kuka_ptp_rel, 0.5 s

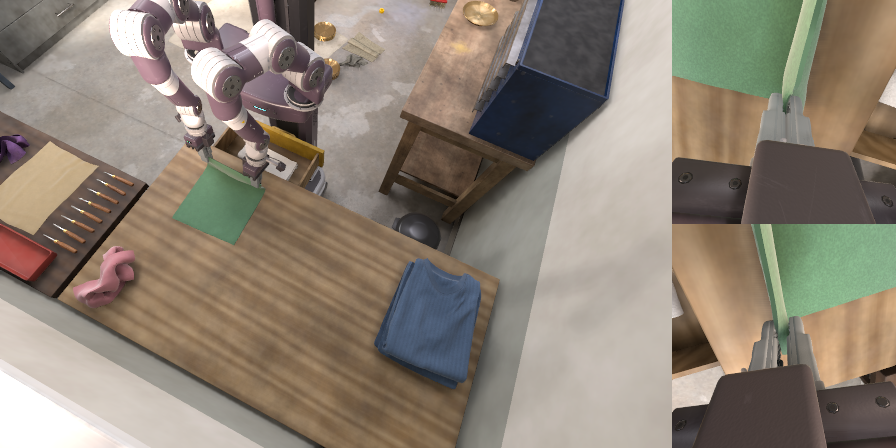R joints -20 39 30 128 1 -30 -71, 310 -100 877, 21 7 -97, 98 -1 21, 11. L joints -16 40 31 127 0 -32 -75, 317 117 872, 23 -6 -97, -97 0 -23, 5. Torso joints 793. Base. Camera 715 559 1884, -35 -10 -93, -43 90 7

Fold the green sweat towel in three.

R: PTP_REL {A1 -2.94, A2 1.87, A3 1.86, A4 0.42, A5 0.23, A6 0.43, A7 2.82}
R: GRIP(7.1)
L: PTP_REL {A1 -2.95, A2 2.15, A3 2.19, A4 0.27, A5 0.86, A6 -0.33, A7 2.27}
L: GRIP(4.3)
